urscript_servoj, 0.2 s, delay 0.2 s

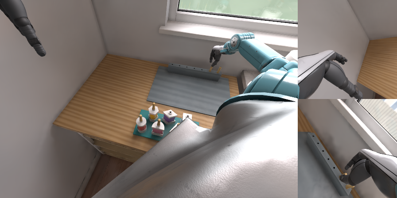R joints -16 64 26 64 63 -47 5, 326 -745 158, 1 1 -100, 78 -62 0, 10, tips 16 29 124, 15 65 125, 7 43 74. L joints 104 5 -69 88 63 -105 74, 472 -27 499, 0 0 -100, -100 0 0, 96, tips 15 12 123, 21 -106 124, 4 -106 125. Torso joints 472. Base. Head -40 54. Camera 81 -47 659, 45 -38 -81, -64 -77 0
servoj([-0.2854, 1.1250, 0.4488, 1.1234, 1.1068, -0.8287, 0.0951]) # right
rq_move(227) # right
set_thumb([0.016, 0.029, 0.124]) # right
set_index([0.015, 0.065, 0.125]) # right
set_middle([0.007, 0.043, 0.074]) # right
servoj([1.8149, 0.0943, -1.2115, 1.5314, 1.1082, -1.8395, 1.2947]) # left
rq_move(0) # left
set_thumb([0.015, 0.012, 0.123]) # left
set_index([0.021, -0.106, 0.124]) # left
set_middle([0.004, -0.106, 0.125]) # left
set_torso([0.472])
set_base([0.000, 0.000, 0.0000])
set_head([-0.6956, 0.9411])

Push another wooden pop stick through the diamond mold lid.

servoj([-0.0593, 1.1325, 0.2598, 0.9275, 1.0259, -0.7925, 0.1688]) # right
servoj([1.8148, 0.0946, -1.2110, 1.5322, 1.1090, -1.8402, 1.2951]) # left
set_base([0.000, 0.000, -0.0002])
set_head([-0.6938, 0.9386])
